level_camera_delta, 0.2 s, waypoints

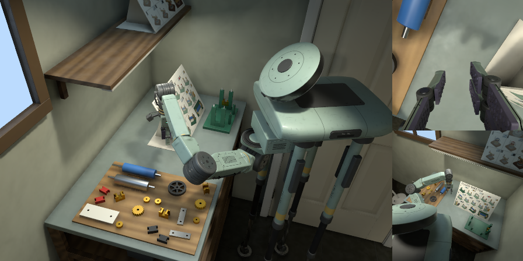R -104 935 1154, 0 100 0, -20 0 98, 34. Base. Camera 1082, 2 61 79, 100 -3 0

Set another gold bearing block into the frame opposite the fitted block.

R467510457500493500500 B500500500
